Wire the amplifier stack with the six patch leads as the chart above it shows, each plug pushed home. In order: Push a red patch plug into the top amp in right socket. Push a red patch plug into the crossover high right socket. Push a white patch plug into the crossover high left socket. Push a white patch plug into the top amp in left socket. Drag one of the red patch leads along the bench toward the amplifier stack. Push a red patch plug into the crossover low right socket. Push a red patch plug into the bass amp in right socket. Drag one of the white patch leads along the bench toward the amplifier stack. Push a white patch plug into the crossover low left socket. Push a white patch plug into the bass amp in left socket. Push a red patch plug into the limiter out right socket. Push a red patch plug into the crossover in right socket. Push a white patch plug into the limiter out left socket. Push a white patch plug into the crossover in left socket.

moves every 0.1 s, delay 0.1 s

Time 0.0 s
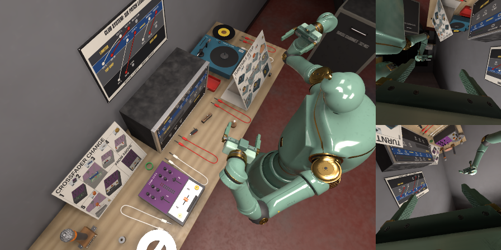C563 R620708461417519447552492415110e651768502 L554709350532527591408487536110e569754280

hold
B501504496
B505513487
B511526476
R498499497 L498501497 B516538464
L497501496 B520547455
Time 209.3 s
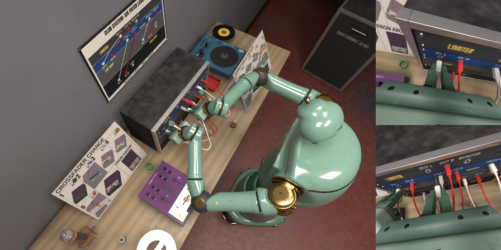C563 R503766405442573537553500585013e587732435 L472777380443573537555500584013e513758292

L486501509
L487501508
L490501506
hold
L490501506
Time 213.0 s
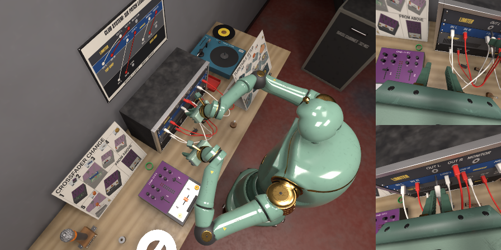C563 R499766402442573537553500585013e584732431 L497763349449576539561500579036e516747261

R500498499
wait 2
R501500500
hold
R499500502
R495501505
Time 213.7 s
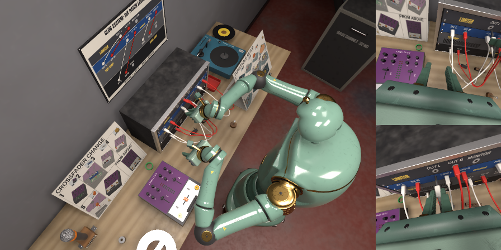C563 R498766402442573537553500585013e584732431 L497763349449576539561500579036e516747261

R493502507
R492501507500500500500
R491499506
R492499505
R491501507
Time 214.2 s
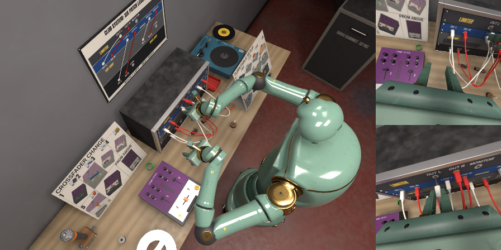C563 R494766406443573536554500584013e583733429 L497763349449576539561500579036e516747261

R491501507
R490500508
R487500510
R487501510
R485502512
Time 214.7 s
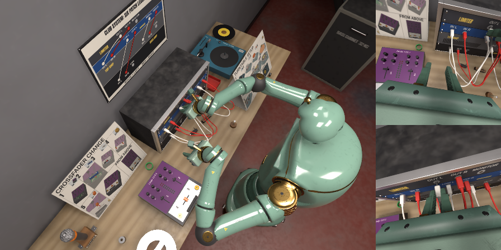C563 R490766408444575536553500585013e582733427 L498763348449576540561500579036e516747261

R487502510
hold
hold
hold
R498502503
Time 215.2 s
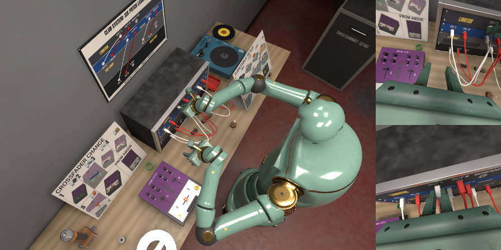C563 R489766409444574536553500585013e581734426 L498763348449576540561500579036e516747261

R502502500
R503501499
hold
hold
hold
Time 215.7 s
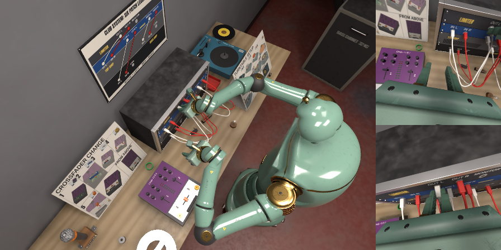C563 R489766409442573536553500585013e582734427 L497763349449576539561500579036e516747261

R502501500500501500517
hold
hold
hold
R500499499
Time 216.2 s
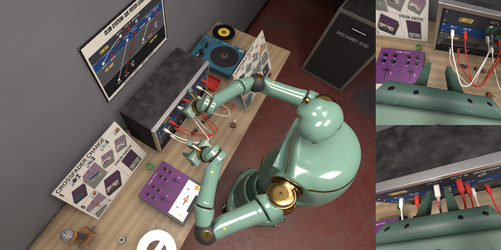C563 R490767409443573537554500584030e582734427 L497763349449576539561500579036e516747261

hold
hold
hold
R509491495
R518482490500499500500
R529478487
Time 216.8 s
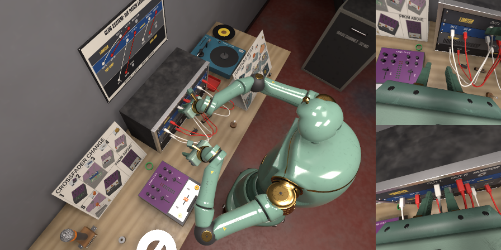C563 R492764407443573537554500584030e583732429 L497763349449576539561500579036e516747261

R538480487499498499503e512484519
R545484488499497498500e516483523
R549488490499497497500e518483523
R550490490499497497500
R549491490499497497503
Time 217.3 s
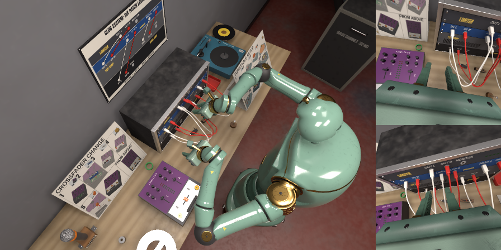C563 R514755401442574533550500587033e591724440 L497763349449576540561500579036e516747261

R541494492499497497500
R530495495
R516497497
R506499499
hold
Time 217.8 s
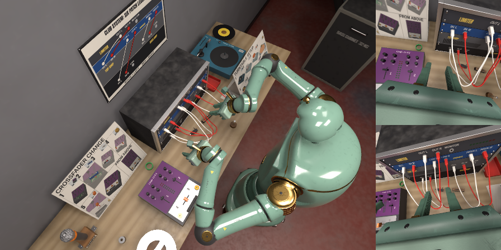C563 R529753398442576530547500588036e596718445 L497763349449576539561500579036e516747261

R501500500500500499500
hold
hold
hold
hold
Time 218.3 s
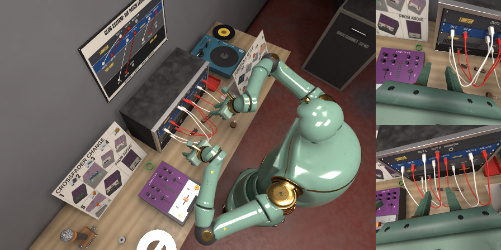C563 R529753398443577530547500588036e596718445 L497763349449576539561500579036e516747261

hold
hold
hold
hold
hold
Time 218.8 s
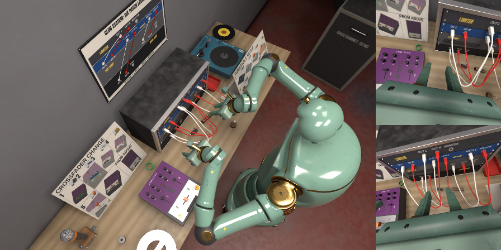C563 R529753398443577530547500588036e596718445 L497763349449576539561500579036e516747261

done
